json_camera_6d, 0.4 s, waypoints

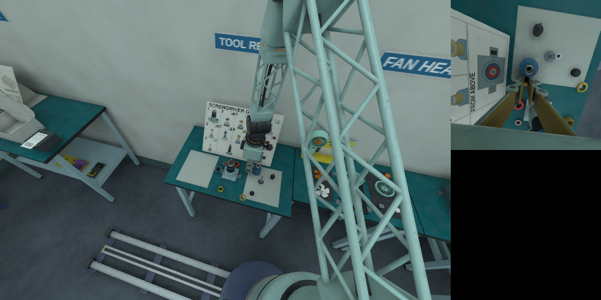R 134 102 983, 0 61 79, -28 76 -59, 10. Camera 864, 0 -61 -79
{"arm": {"position": [0.134, 0.102, 0.983], "rotation": [0.960, 0.223, -0.171, -0.281, 0.760, -0.587], "gripper": 0.010}}

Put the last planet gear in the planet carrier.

{"arm": {"position": [0.077, 0.043, 0.872], "rotation": [0.814, 0.461, -0.354, -0.581, 0.647, -0.494], "gripper": 0.000}}
